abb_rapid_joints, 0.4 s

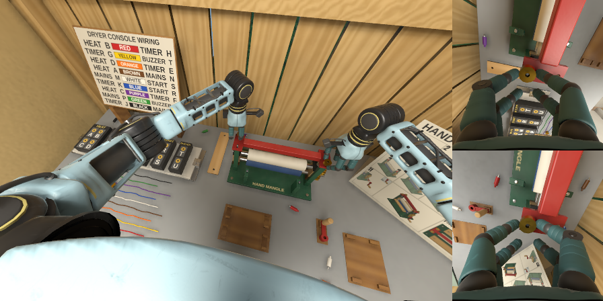R joints 48 48 -52 90 64 -94 20, 502 -284 1019, -1 0 -100, 98 21 -1, 23, tips 19 -19 131, 19 20 131, -19 18 131, -19 -17 131. L joints 58 14 -59 68 53 -97 56, 547 83 1018, 0 0 -100, -98 -22 0, 23, tips 18 19 131, 19 -20 131, -19 -16 130, -19 16 130. Torso joints 862. Base. Camera 121 16 1550, 53 13 -84, 24 -97 0
T_ROB_R: MoveAbsJ [48.3,47.9,-52.1,90.2,63.8,-94.3,19.8], vmax, fine, tool0;
T_ROB_R: g_MoveTo 23.3;
T_ROB_R: Set_thumb [18.6,-19.5,131.1];
T_ROB_R: Set_index [18.6,20.0,131.2];
T_ROB_R: Set_middle [-18.6,17.6,130.8];
T_ROB_R: Set_ring [-18.6,-17.5,130.7];
T_ROB_L: MoveAbsJ [58.1,13.5,-58.6,68.0,52.8,-96.6,55.8], vmax, fine, tool0;
T_ROB_L: g_MoveTo 22.8;
T_ROB_L: Set_thumb [18.4,19.2,130.9];
T_ROB_L: Set_index [18.6,-19.9,131.0];
T_ROB_L: Set_middle [-18.6,-16.1,130.2];
T_ROB_L: Set_ring [-18.6,16.3,130.1];
Set_torso [862.1];
Set_base [0.0,0.0,0.0];

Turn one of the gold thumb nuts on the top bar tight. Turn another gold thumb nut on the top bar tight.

T_ROB_R: MoveAbsJ [47.4,48.5,-51.1,91.5,63.7,-94.6,32.2], vmax, fine, tool0;
T_ROB_R: g_MoveTo 6.2;
T_ROB_R: Set_thumb [18.6,-10.5,128.4];
T_ROB_R: Set_index [18.6,5.8,126.4];
T_ROB_R: Set_middle [-18.6,6.5,126.9];
T_ROB_R: Set_ring [-18.6,-6.3,126.9];
T_ROB_L: MoveAbsJ [60.4,13.7,-61.2,66.1,55.7,-95.4,44.1], vmax, fine, tool0;
T_ROB_L: g_MoveTo 5.5;
T_ROB_L: Set_thumb [18.4,10.6,128.3];
T_ROB_L: Set_index [18.6,-6.3,126.6];
T_ROB_L: Set_middle [-18.6,-4.3,126.7];
T_ROB_L: Set_ring [-18.6,4.4,126.7];
Set_torso [860.9];
